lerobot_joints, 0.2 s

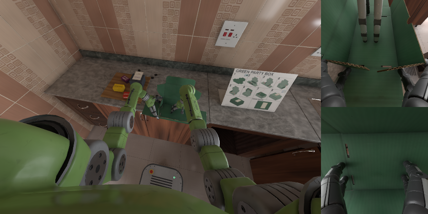R joints -17 14 46 32 36 -112 -37, 573 -51 896, 0 0 -100, 1 100 0, 126, tips 18 -74 146, 18 74 146, -18 74 146, -18 -74 146. L joints 10 9 61 8 75 -107 19, 560 114 913, -1 -67 -74, -100 0 1, 126, tips 18 100 128, 18 -102 129, -18 -66 147, -18 67 147. Torso joints 804. Base. Head 12 56. Camera 103 16 1638, 54 12 -83, 21 -98 0
{"right_j1.pos": -16.5, "right_j2.pos": 14.2, "right_j3.pos": 45.8, "right_j4.pos": 32.0, "right_j5.pos": 36.5, "right_j6.pos": -111.7, "right_j7.pos": -36.6, "right_grip.pos": 100, "right_thumb_x.pos": 18.1, "right_thumb_y.pos": -74.4, "right_thumb_z.pos": 146.1, "right_index_x.pos": 18.4, "right_index_y.pos": 74.1, "right_index_z.pos": 146.4, "right_middle_x.pos": -18.4, "right_middle_y.pos": 74.2, "right_middle_z.pos": 146.5, "right_ring_x.pos": -18.4, "right_ring_y.pos": -74.3, "right_ring_z.pos": 146.0, "left_j1.pos": 9.9, "left_j2.pos": 8.9, "left_j3.pos": 60.7, "left_j4.pos": 8.5, "left_j5.pos": 75.5, "left_j6.pos": -107.0, "left_j7.pos": 18.8, "left_grip.pos": 100, "left_thumb_x.pos": 18.1, "left_thumb_y.pos": 99.8, "left_thumb_z.pos": 127.6, "left_index_x.pos": 18.4, "left_index_y.pos": -101.7, "left_index_z.pos": 129.0, "left_middle_x.pos": -18.4, "left_middle_y.pos": -65.7, "left_middle_z.pos": 147.1, "left_ring_x.pos": -18.4, "left_ring_y.pos": 66.9, "left_ring_z.pos": 147.1, "t1.pos": 803.8, "forward.pos": 0.0, "left.pos": 0.0, "turn_left.pos": 0.0, "pan.pos": 12.1, "tilt.pos": 56.1}

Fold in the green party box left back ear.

{"right_j1.pos": -16.6, "right_j2.pos": 14.3, "right_j3.pos": 45.0, "right_j4.pos": 31.9, "right_j5.pos": 36.1, "right_j6.pos": -111.0, "right_j7.pos": -37.0, "right_grip.pos": 93, "right_thumb_x.pos": 17.6, "right_thumb_y.pos": -72.3, "right_thumb_z.pos": 146.9, "right_index_x.pos": 18.4, "right_index_y.pos": 72.0, "right_index_z.pos": 147.3, "right_middle_x.pos": -18.4, "right_middle_y.pos": 72.8, "right_middle_z.pos": 147.0, "right_ring_x.pos": -18.4, "right_ring_y.pos": -72.1, "right_ring_z.pos": 146.7, "left_j1.pos": 9.9, "left_j2.pos": 8.8, "left_j3.pos": 60.8, "left_j4.pos": 8.7, "left_j5.pos": 75.4, "left_j6.pos": -106.9, "left_j7.pos": 18.6, "left_grip.pos": 100, "left_thumb_x.pos": 18.5, "left_thumb_y.pos": 100.7, "left_thumb_z.pos": 127.0, "left_index_x.pos": 18.4, "left_index_y.pos": -102.8, "left_index_z.pos": 128.1, "left_middle_x.pos": -18.4, "left_middle_y.pos": -64.5, "left_middle_z.pos": 147.4, "left_ring_x.pos": -18.4, "left_ring_y.pos": 65.9, "left_ring_z.pos": 147.4, "t1.pos": 803.5, "forward.pos": -0.1, "left.pos": 0.0, "turn_left.pos": 0.0, "pan.pos": 11.9, "tilt.pos": 56.1}
